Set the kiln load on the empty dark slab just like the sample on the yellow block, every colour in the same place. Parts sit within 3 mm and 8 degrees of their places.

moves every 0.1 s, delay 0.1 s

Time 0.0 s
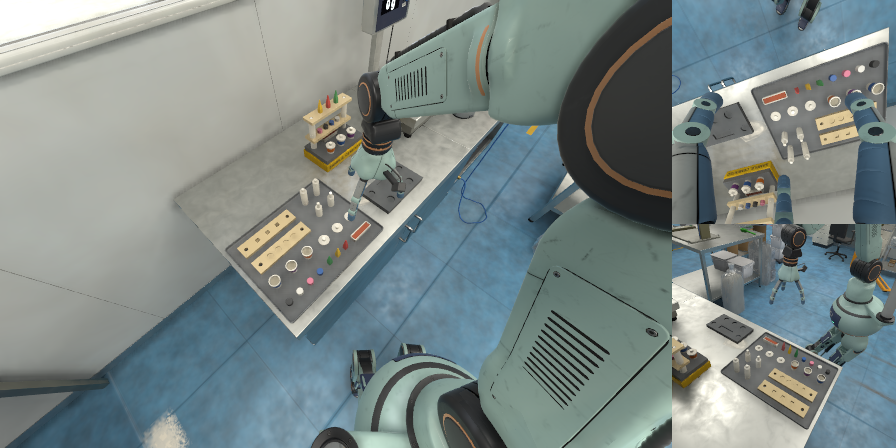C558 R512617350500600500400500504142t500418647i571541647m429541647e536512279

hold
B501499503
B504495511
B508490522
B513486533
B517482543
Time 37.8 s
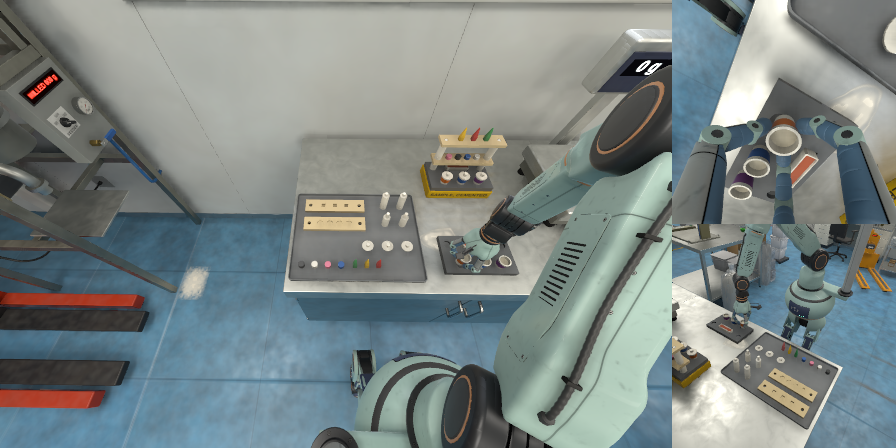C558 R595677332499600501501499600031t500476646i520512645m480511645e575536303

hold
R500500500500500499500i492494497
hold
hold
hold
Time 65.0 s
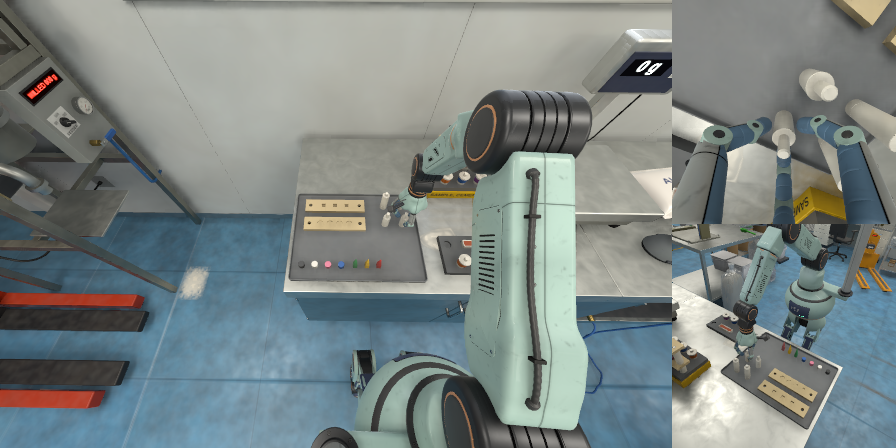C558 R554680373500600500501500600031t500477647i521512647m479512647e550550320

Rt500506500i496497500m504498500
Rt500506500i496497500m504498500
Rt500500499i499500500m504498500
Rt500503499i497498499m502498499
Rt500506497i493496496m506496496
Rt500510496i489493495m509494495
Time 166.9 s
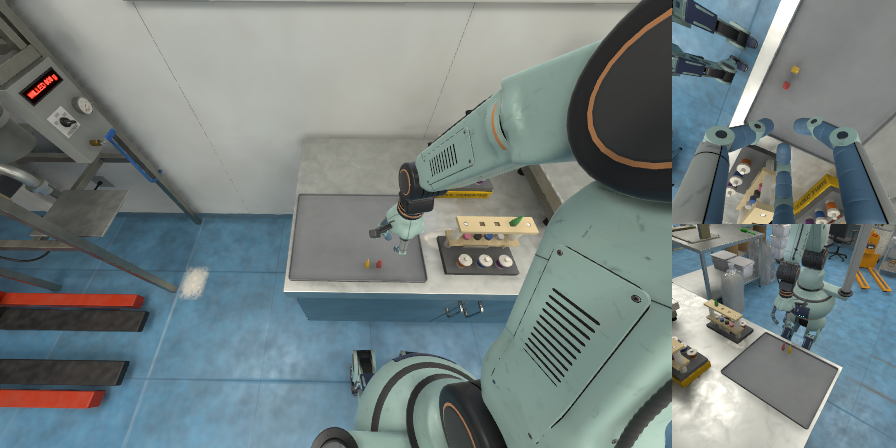C558 R533649332501600501502499600028t500478647i519511647m481511647e540515285

R492545498500500501500
R496534499
R498522500
R500510499
hold
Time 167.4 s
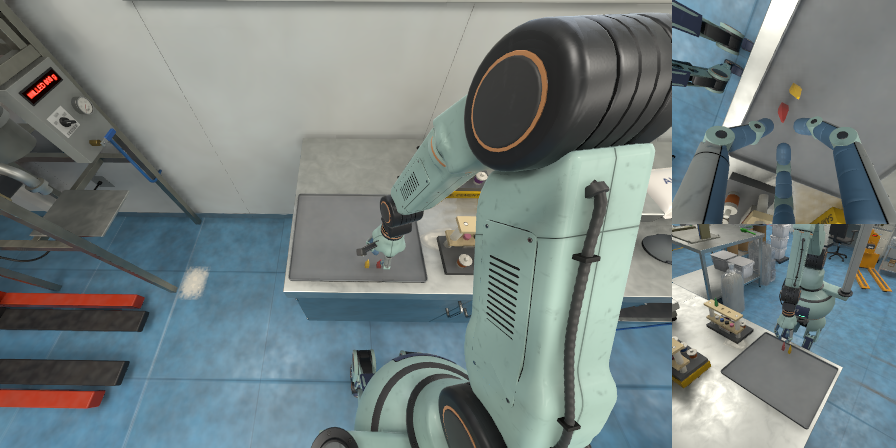C558 R528669331501600500502500600028t500478647i519511647m481511647e535527301

R500500500
hold
hold
hold
R500509500500499500500
R500519500
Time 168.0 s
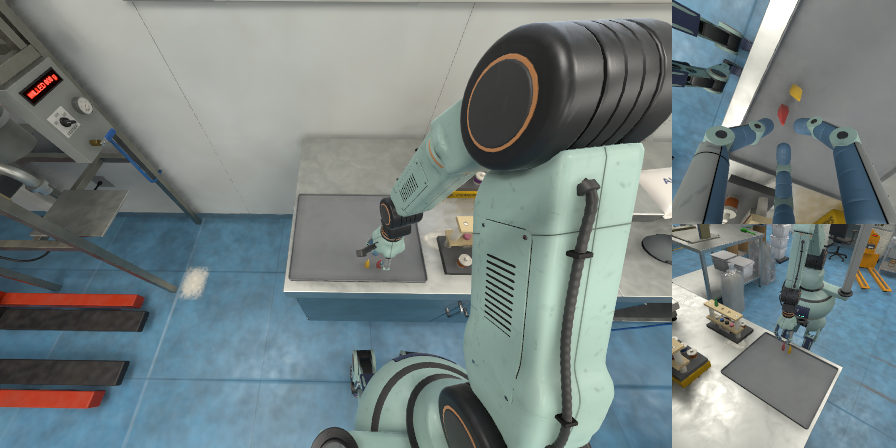C558 R528671331500600501502499600028t500478647i519511647m481511647e535527301

R500525500
R500526499
R500522500
R500517500t500505500i495497500m505497500
R500511500
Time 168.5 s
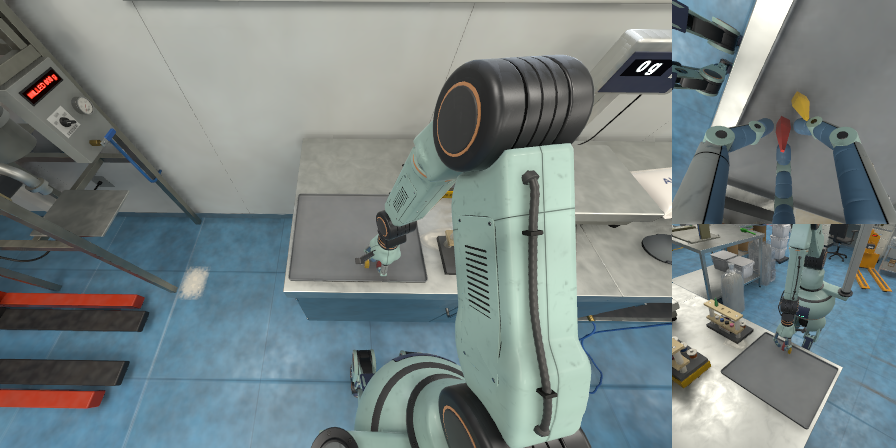C558 R528684331500600500501500600027t500478647i519511647m481511647e533537310

R500505500t500505500i495497500m505497500
Rt500505500i495497499m506497499
Rt500505500i495497499m506497499
Rt500505500i499500500m501500500
Rt500502498i495498497m505498497
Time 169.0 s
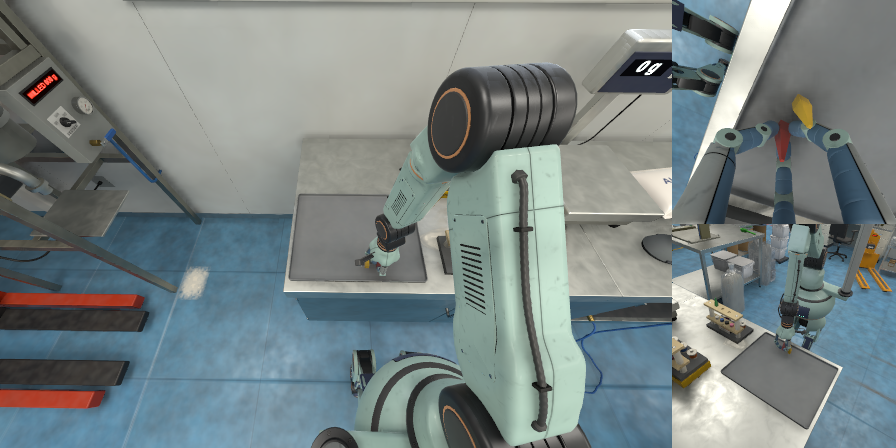C558 R528686331500600501501499600014t500485647i513507647m487507647e533539312

R500499500t500505497i491495495m509495495
R500491500t500507495i487492492m513492492
R500480500i488493494m512493494
R502468501
R504458502i489495494m511495494
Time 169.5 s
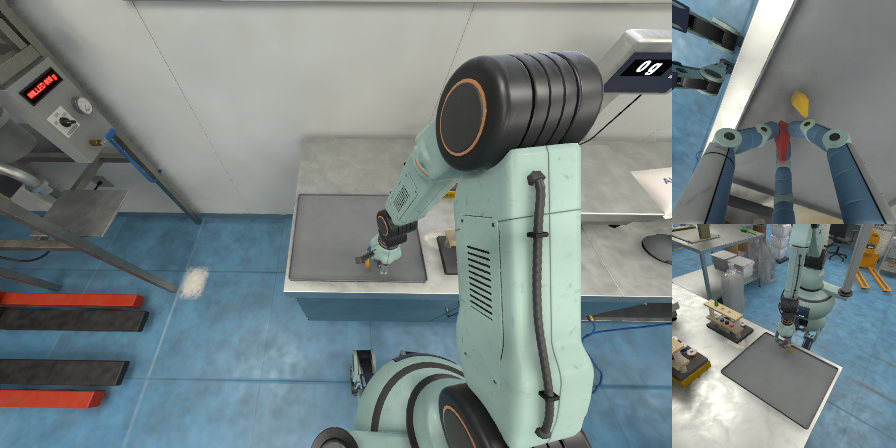C558 R528680331500600501501499600012t500486646i512506646m487506646e534536309

R508453502
R513452503
R520454505
R527458506
R533464508
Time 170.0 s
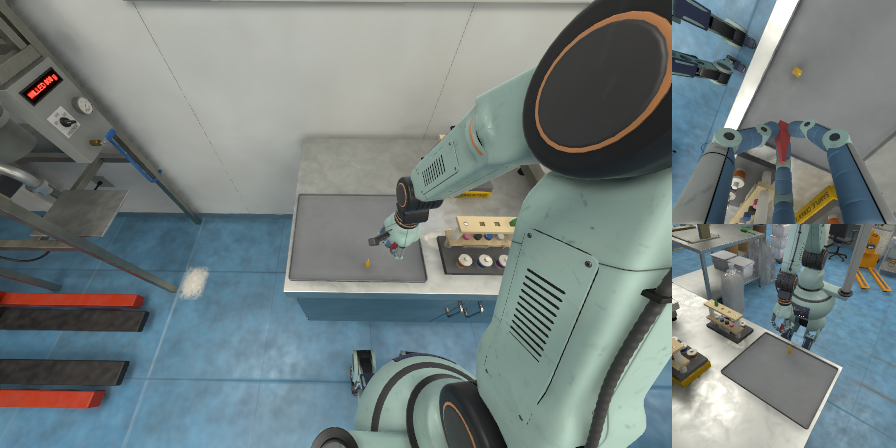C558 R536654332500600501501499600012t500486646i512507646m488506646e540518291

R539469510
R544478510
R547485511
R549491511
R549496510
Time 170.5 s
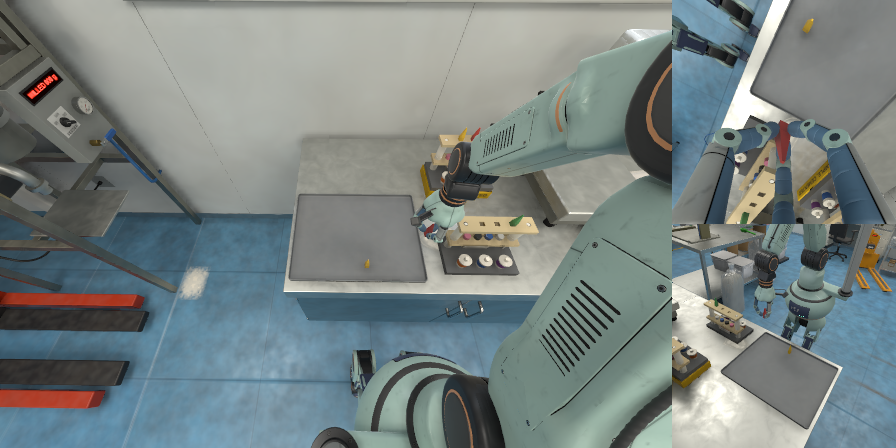C558 R559641338500600501501499600012t500486646i512507646m488506646e549513282

R550500511
R551501511
R551501511500501499500
R550502511
R550503511
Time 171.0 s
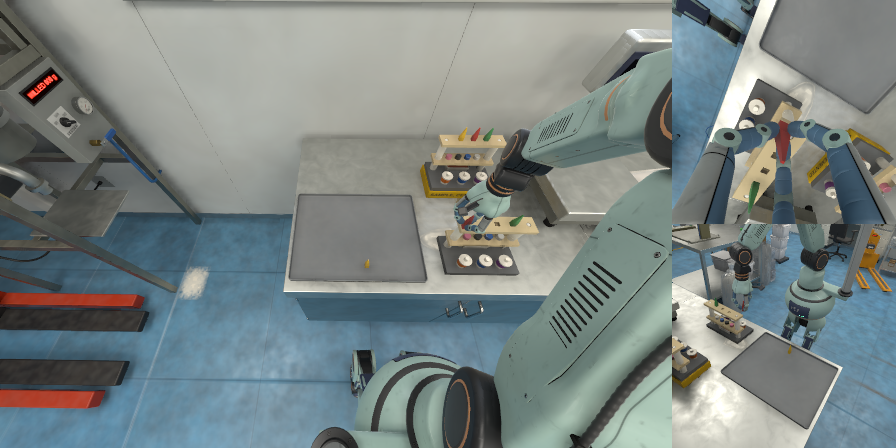C558 R586640344500600500502500600012t500486646i512507646m487506646e560517287

R550504510
R546505510
R541507509
R529509506
R516509503
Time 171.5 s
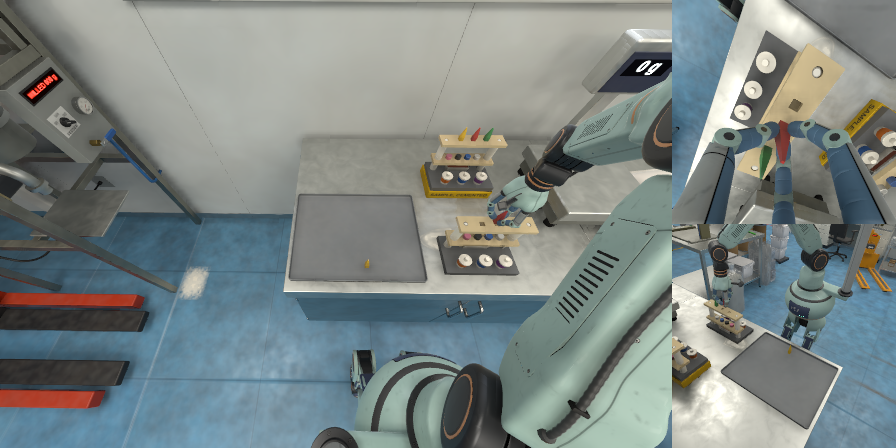C558 R611643349500600500502500600012t500486646i512507646m487506646e573526293

R506505501
R501501501
hold
hold
R500500500
hold
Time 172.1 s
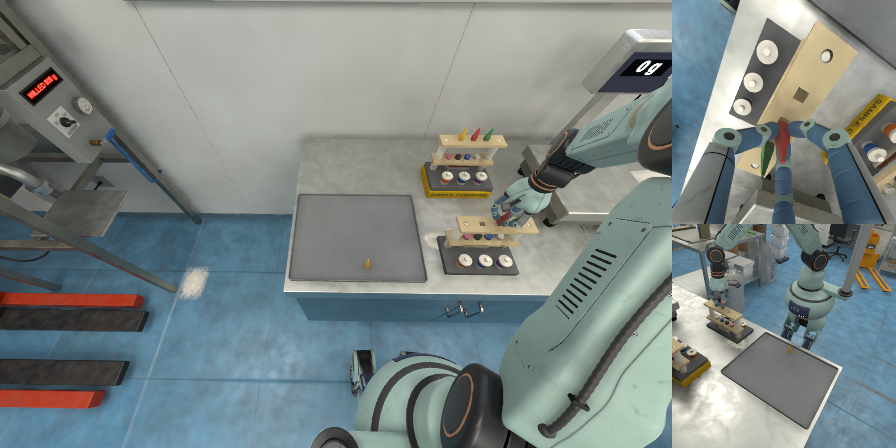C558 R614645350501600500502500600012t500486646i512507646m487506646e575528295

hold
R500501500501501499500
R500503500502501499500
R499504500502501499500
R499505499
R500505500501500500500
R501505500
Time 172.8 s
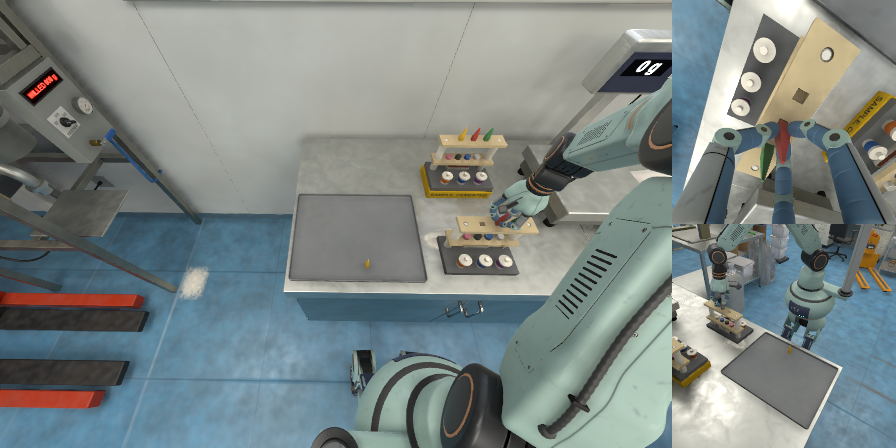C558 R614646350502600503504497600012t500486646i512507646m487506646e575528295

R500505500
R500504500
R500503500
hold
Rt500507497i488495494m512495494
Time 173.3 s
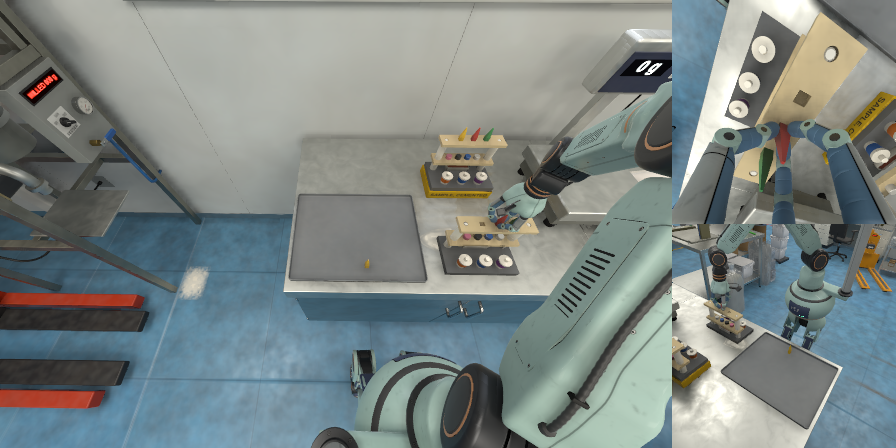C558 R614649350502600503503497600012t500486646i512507646m487506646e576529296

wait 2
Rt500503498i494498497m506498497
R500500500t500500499i500499500m500499500
Rt500498500i502501500m498501500
R500498500t500496500i503502500m497502500
R500491500
R499481500t500498500
R495470499t500499501i502501500m498502500
R487463498t500499501i502501500
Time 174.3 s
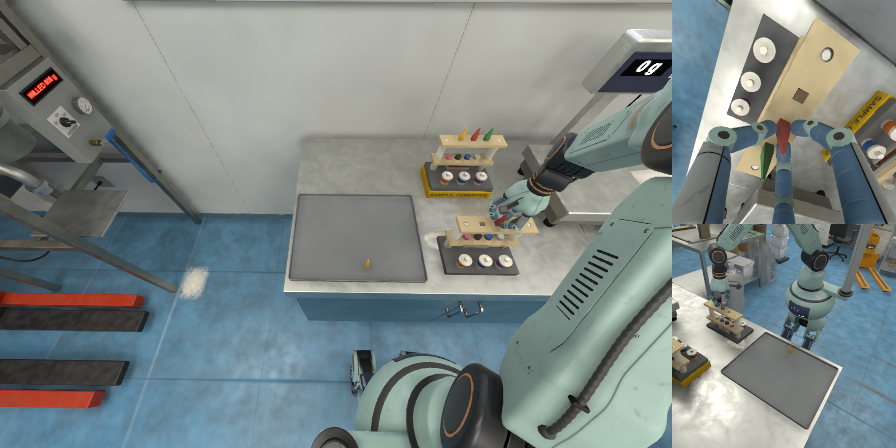C558 R614644349502600503504497600020t500481645i515509646m484509646e574527294

R471471495t500499501i502501500
R456484492499500501500t500497500i503502500m498501500
R449493491m498501500
R449496490t500498500
R449498490
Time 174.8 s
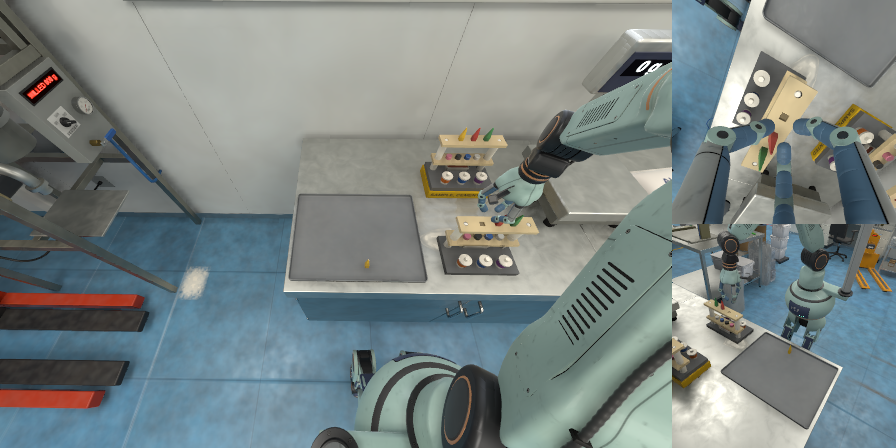C558 R596632346502600503504497600026t500479646i519511646m482510646e563517285

R448499490499499501500
R448499491
R449500490499500501500
R448500490
R448501491
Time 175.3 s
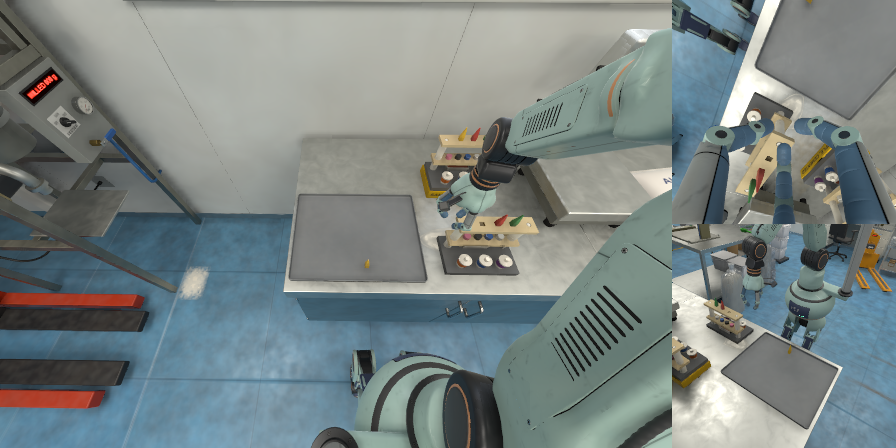C558 R567631340502600502503498600028t500478646i519511646m481511646e551511277

R448504490499500501500
R449507490
R450513491
R453520491
R457528492499499502500
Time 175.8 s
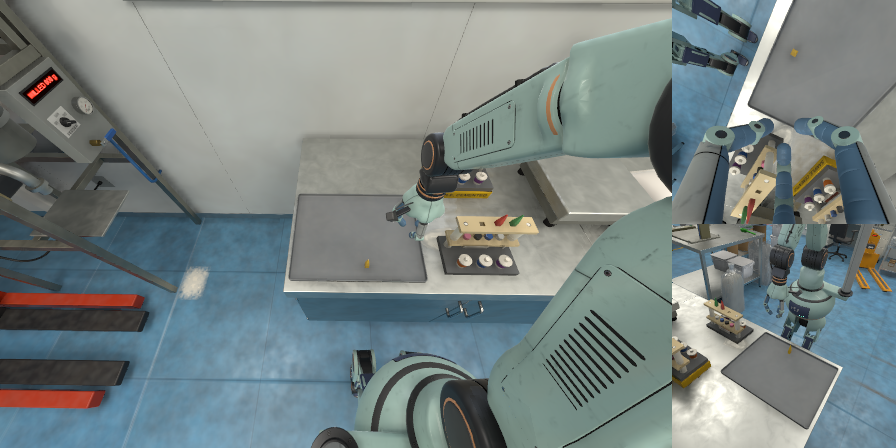C558 R539635335502600502503498600028t500478646i519511646m481511646e543510275

R462535493
R470543495
R478547496
R486548497
R492545498
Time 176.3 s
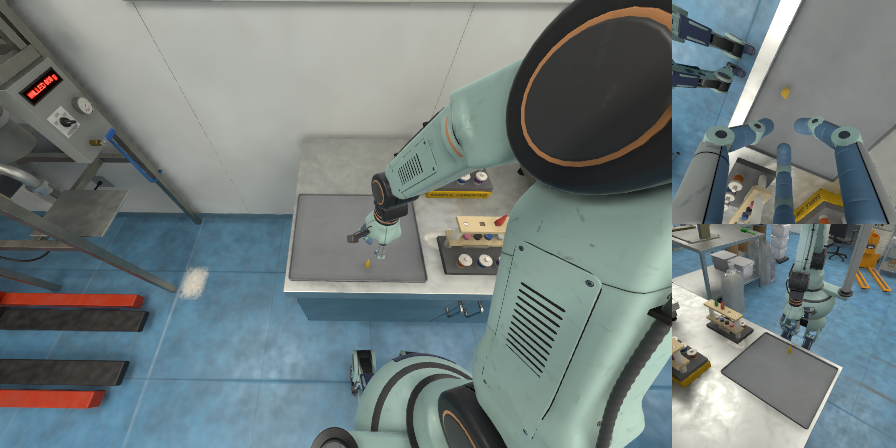C558 R520655331501600500502500600028t500478646i519511646m481511646e534518289

R496534499
R498522500
R500511500
hold
hold
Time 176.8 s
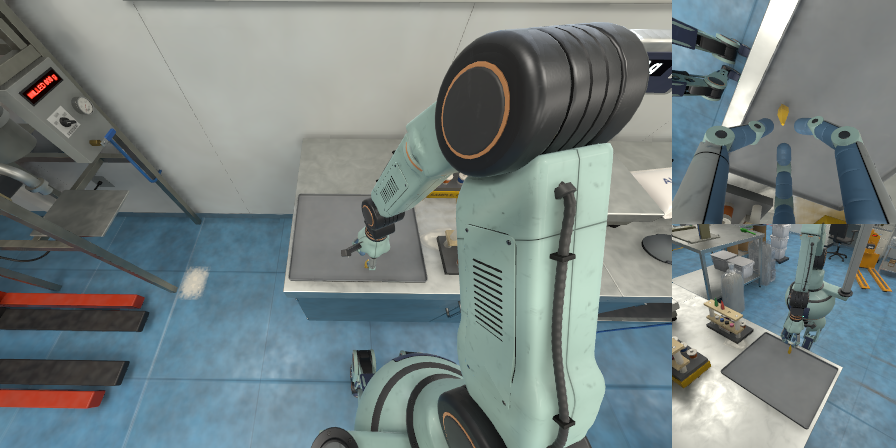C558 R518671331500600500502500600028t500478646i519511646m481511646e529528301

hold
hold
R500509500
R500519499
R500525499
R500525500
